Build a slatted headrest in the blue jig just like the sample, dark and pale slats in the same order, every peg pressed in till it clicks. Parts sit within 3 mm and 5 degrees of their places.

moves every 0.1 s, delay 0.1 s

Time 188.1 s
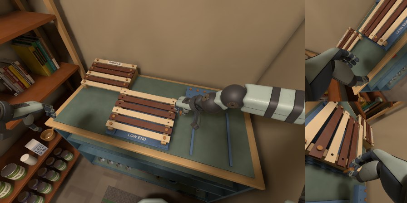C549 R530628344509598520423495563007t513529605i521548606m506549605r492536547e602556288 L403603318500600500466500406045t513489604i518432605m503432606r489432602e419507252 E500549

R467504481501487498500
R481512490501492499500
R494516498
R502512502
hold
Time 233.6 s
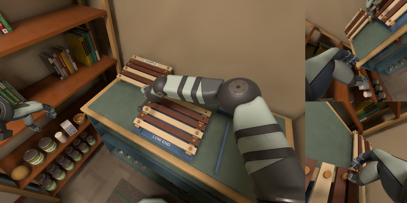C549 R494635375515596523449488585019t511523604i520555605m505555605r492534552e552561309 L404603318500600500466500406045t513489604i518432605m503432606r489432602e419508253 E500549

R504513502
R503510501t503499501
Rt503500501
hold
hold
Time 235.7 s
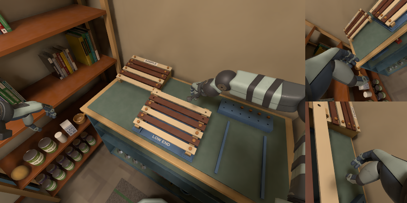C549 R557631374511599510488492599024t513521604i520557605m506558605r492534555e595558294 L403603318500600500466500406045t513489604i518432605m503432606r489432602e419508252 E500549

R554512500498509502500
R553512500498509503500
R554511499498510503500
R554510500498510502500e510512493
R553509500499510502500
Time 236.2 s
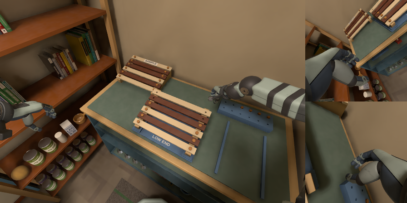C549 R585638374507600505506495600024t513521604i520557605m506558605r492534555e604563288 L403603318500600500466500406045t513489604i518432605m503432606r489432602e419508252 E500549

R554508499499510502500
R554506499498510503500
R554505500498510503500
R552505500499509502500
R548507500499509502500
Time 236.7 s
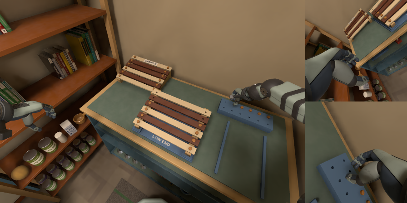C549 R613642374503600500524499597024t513521604i520557605m506558605r492534555e606567286 L403602318500600500466500406045t513489604i518432605m503432606r489432602e419508252 E500549

R535513499499507501500
R520520499
R508523499500501500500
R502520499
R499512498
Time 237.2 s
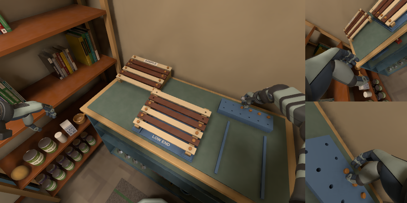C549 R630651375501600498533502594024t513521604i520557605m506558605r492534555e603575290 L403603318500600500466500406045t513489604i518432605m503432606r489432602e419508252 E500549

hold
hold
hold
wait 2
R499499499
R498498499
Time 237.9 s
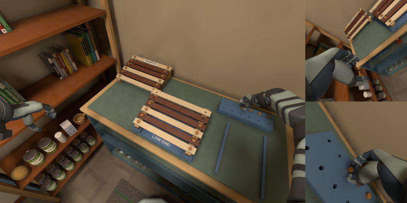C549 R630654374501600498533501594024t513521604i520557605m506558605r492534555e602577290 L403603318500600500466500406045t513489604i518432605m503432606r489432602e419507252 E500549

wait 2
R499499499
hold
R499500498t500503500i500496500m500496500
R499502498t500505500i500495500m500495500
R499503498i500494500m500495500
Rt500504500i500494500m500495500
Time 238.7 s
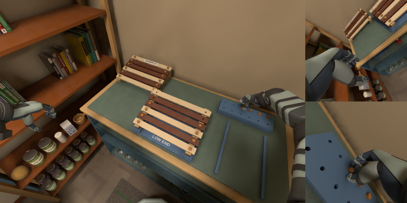C549 R629654374501600498533501594019t513523604i520554605m505555605r492534555e602577290 L403603318500600500466500406045t513489604i518432605m503432606r489432602e419508252 E500549

Rt500504500i500494500m500495500
Ri500493500m500494500
Ri500493499m500494499
Rt500501500i499497499m500498499
Rt500507498i499497498m499498498
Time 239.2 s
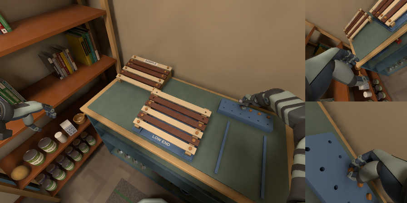C549 R629654375501600499533501594009t513526605i521548606m506548606r492534555e602577290 L403603318500600500466500406045t513489604i518432605m503432606r489432602e419508252 E500549

Rt501512496i498495498m499496498r500500498
Rt501514495i498494497m499494497
Ri498493498r500500497
R500499498t501512496
R500495497r500500498
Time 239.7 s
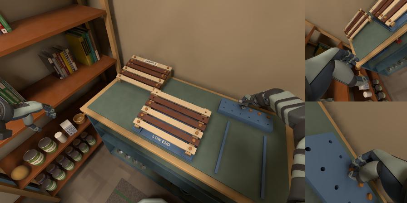C549 R629654375501600499533501594007t513529604i520548605m504548605r492534553e602577290 L403603318500600500466500406045t513489604i518432605m503432606r489432602e419508252 E500549

R500488498
R500480498r500500498
R500473498
R500469498r500500498
R492469496500498500500e506485493
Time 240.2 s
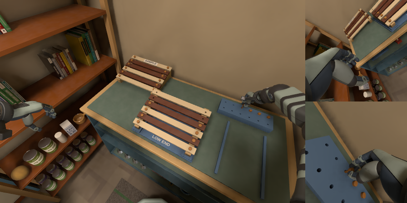C549 R629647374501600499533501594007t513529604i520548606m504548605r492534550e604572289 L403602318500600500466500406045t513489604i518432605m503432606r489432602e419507252 E500549

R481473490500494499500r500501498
R469478484501489498500
R459483479502486497500
R455488476503485496500
R453489476503484496500r499501499
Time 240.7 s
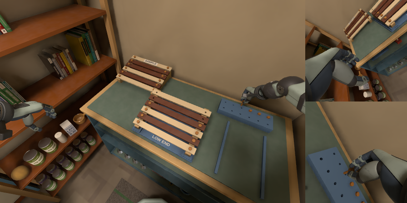C549 R617635369503600501520499598007t513529604i520548606m504548605r492535548e612564279 L403603318500600500466500406045t513489604i518432605m503432606r489432602e418508252 E500549

R453489476502483497500
R453490476502483497500e509501484
R453490476502483497500
R453490476502483496500
R453489476503484496500
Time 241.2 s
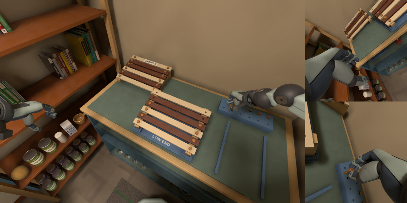C549 R593630357509599508490493599007t513529604i520547606m504548605r491536547e618563268 L403603318500600500466500406045t513489604i518432605m503432606r489432602e419508252 E500549

R453489476503484497500
R453489476502483497500
R454490477502483496500
R457493479502485497500t500512496i499492497
R465499483502488498500
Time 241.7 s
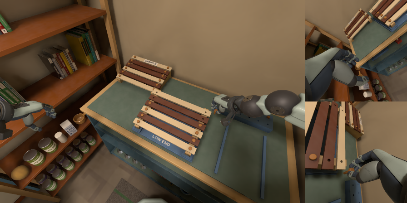C549 R569624345513598516460490591007t513529604i520547606m504548605r491536547e618560266 L403603318500600500466500406045t513489604i518432605m503432606r489432602e419508253 E500549

R477507490501491498500
R491514497
R499515501500499500500
hold
hold
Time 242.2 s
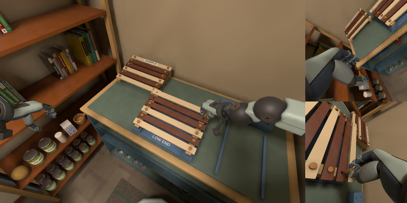C549 R559628341513597519448490585006t512529604i521546605m504548605r491536547e617560270 L403603318500600500466500406045t513489604i518432605m503432606r489432602e419508253 E500549

hold
R500499498
R500501498501499502500
R500503498504499504500
R501504499504499504500
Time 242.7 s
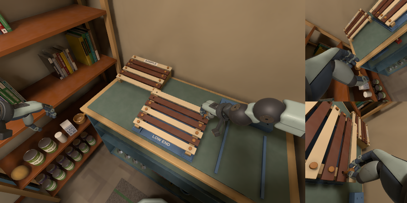C549 R559629341512597520448489585006t512529604i521546605m504548605r491536547e617561269 L403603318500600500466500406045t513489604i518432605m503432606r489432602e419508253 E500549

R502503501
R501502502
R499502501
hold
R500500499
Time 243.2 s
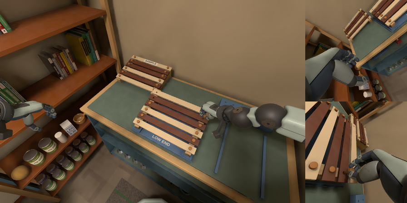C549 R559631342508597523448484584006t512529604i521546605m504548605r491536547e618563267 L403603318500600500466500406045t513489604i518432605m503432606r489432602e419508253 E500549

hold
hold
hold
R500500499
R501500499
hold
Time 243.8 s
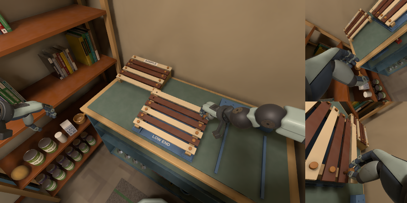C549 R559631342508597523448484584006t512529604i521546605m504548605r491536547e618563267 L403603318500600500466500406045t513489604i518432605m503432606r489432602e419508253 E500549

hold
hold
R500502499t502512496
R500504500
R500505500
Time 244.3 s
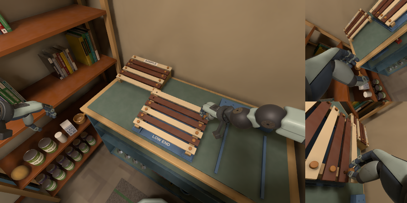C549 R560632342508597523448484584006t512529604i521546605m504548605r491536547e619564267 L403603318500600500466500406045t513489604i518432605m503432606r489432602e419508253 E500549

R500505501
R501506501e500506502
R502509500
R502511500
R502510501
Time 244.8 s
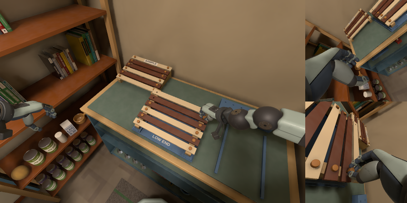C549 R560635343508597524448484584006t513529604i521546605m504548605r491536547e619565268 L403603318500600500466500406045t513489604i518432605m503432606r489432602e419508253 E500549

R502508500
hold
Ri497492497m501494498
hold
Rt501509498i498494498m500496499
R501501499t500503499i500498499m499498499
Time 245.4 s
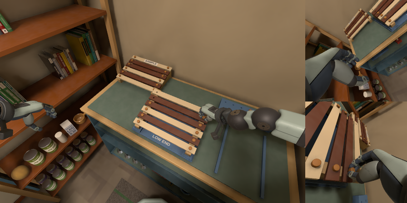C549 R560636344508597524448484584006t513529604i520546606m505548605r491536547e619566269 L403603318500600500466500406045t513489604i518432605m503432606r489432602e419508253 E500549

R500497498t500500499i501500500m499500500
R499491497t500499500i500501500
R498487498i500501500m500501500
R496487503t500499500m500501499
R494491508t500496500i500506500m500505500r500499503
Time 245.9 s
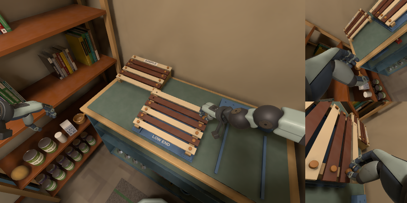C549 R559633343508597523448484584009t512527604i521548606m504549605r491536547e618565268 L403602318500600500466500406045t513489604i518432605m503432606r489432602e419508252 E500549

R495498509t500495500i500508500m501506500r501498505
R498505507t500497501r501498505
R500509503i499503500r500499505
R501508501r500500504
R503511500t500501500
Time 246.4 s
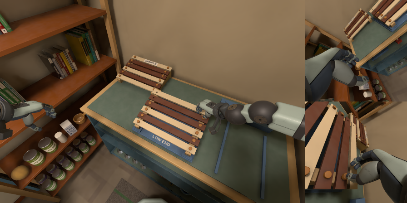C549 R558633347508597524448484584020t512522605i520555606m505555605r492533553e616563272 L403603318500600500466500406045t513489604i518432605m503432606r489432602e419508253 E500549

R503513501
hold
R502507501
hold
hold
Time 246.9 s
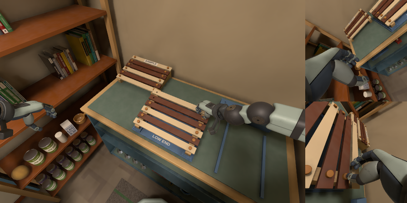C549 R558635348508597523448484584020t512522604i520555606m505555605r492534555e616564274 L403603318500600500466500406045t513489604i518432605m503432606r489432602e419508254 E500549

R502497498t501499500i500502500m500502500
R506489497500502500500
R521486502500507502500t500498500m500502500
R539490506498512503500
R550498510497516504500
